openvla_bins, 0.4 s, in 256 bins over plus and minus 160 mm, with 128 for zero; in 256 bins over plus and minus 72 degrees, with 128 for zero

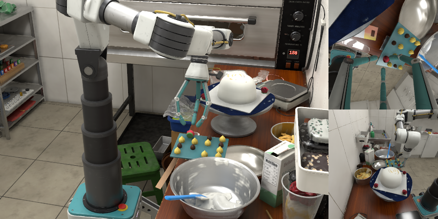R 95 44 1474, -11 99 9, -27 6 -96, 42, tips 0 -27 200, 24 14 200, -24 14 200. Base. Camera 1628, -1 -89 -46

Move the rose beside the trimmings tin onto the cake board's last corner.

126 140 129 127 124 125 61 128 128 128 128 128 128 128 128 128 128 128 128
